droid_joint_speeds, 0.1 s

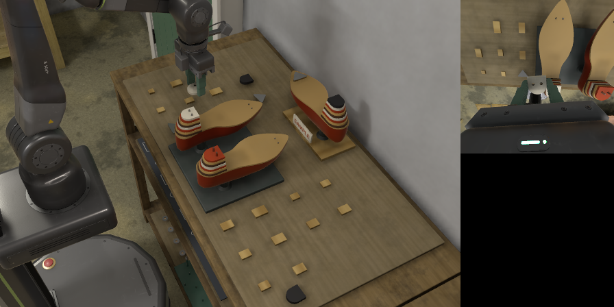R joints -9 18 95 1 67 1, 462 0 1061, 0 1 -100, 14 -99 -1, 37. Torso joints 467. Base. Camera 106 -908 1919, 29 59 -76, 90 -44 0

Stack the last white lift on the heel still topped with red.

[0.74, -0.05, 0.01, 0.01, 0.04, -0.56, 0.77, 0.000, 0.000, 0.000, 0.00]
